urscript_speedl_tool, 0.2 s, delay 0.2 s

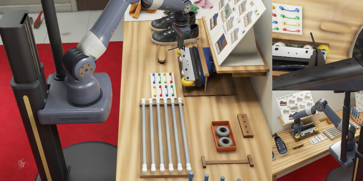R 184 1027 1610, -1 100 1, -39 -1 92, 4. Base. Camera 1144, -2 63 78, 100 4 0

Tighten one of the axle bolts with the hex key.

speedl(in_tool([-0.001, -0.002, -0.049, 0.00, 0.00, 0.00]), a=5)
rq_move(255)
set_base([0.000, 0.000, 0.00])
